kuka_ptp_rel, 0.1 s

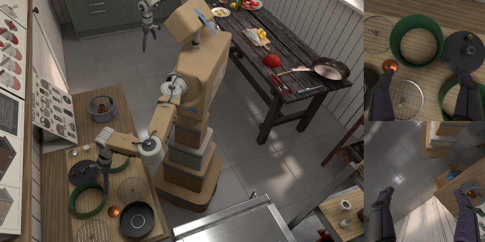R joints 132 18 -106 96 -84 39 75, 371 -174 1237, 0 0 -100, 0 100 0, 126, tips 0 -74 146, 0 74 147. L joints 102 106 -107 110 -75 -24 -122, 233 647 1016, 21 31 -93, 84 -55 0, 126, tips 0 75 146, 0 -74 146. Torso joints 627. Base. Camera -332 1029 2148, 24 -60 -77, -92 -39 2

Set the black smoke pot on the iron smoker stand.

R: PTP_REL {A1 0.09, A2 -0.07, A3 -0.05, A4 -0.16, A5 -0.06, A6 0.11, A7 -0.14}
L: PTP_REL {A1 -4.37, A2 3.46, A3 2.69, A4 -0.42, A5 2.68, A6 1.74, A7 -2.92}
